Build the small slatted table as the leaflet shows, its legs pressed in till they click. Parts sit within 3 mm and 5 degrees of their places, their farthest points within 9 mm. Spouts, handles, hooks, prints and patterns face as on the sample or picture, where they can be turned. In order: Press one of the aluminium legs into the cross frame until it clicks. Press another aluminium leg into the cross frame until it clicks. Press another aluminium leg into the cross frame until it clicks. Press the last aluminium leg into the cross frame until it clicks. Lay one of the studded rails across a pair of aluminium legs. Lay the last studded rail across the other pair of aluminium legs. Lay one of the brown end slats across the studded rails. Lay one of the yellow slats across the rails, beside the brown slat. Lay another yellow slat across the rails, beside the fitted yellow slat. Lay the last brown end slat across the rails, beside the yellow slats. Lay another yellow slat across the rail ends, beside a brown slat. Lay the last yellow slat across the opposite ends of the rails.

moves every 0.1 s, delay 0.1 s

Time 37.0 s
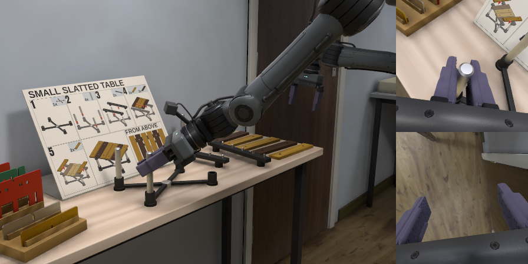C513 R594577672484599499429489569094e679532624 L462581495416554497496500600018e568490468

hold
hold
L499505500
L500510500
L502513501
L502513500
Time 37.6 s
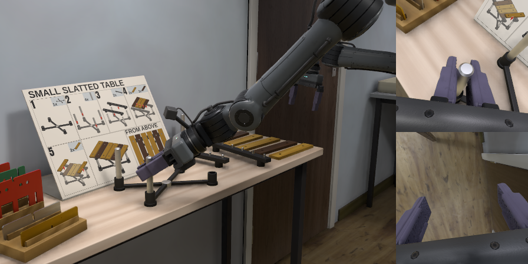C513 R594577672484599499429489569094e679532624 L462584495416554497496500600018e568492470

L502512501
L506515501
hold
L507515501
hold
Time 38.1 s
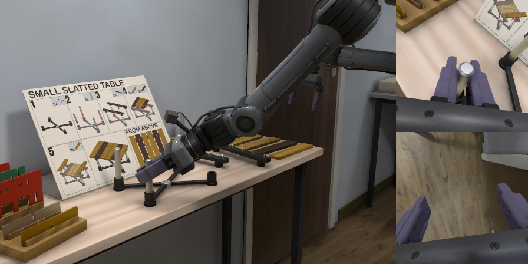C513 R594577672484599499429489569094e679532624 L461585495415552497496499600018e568495472

hold
L505509501
L503503501
L502498501
L501494500
hold
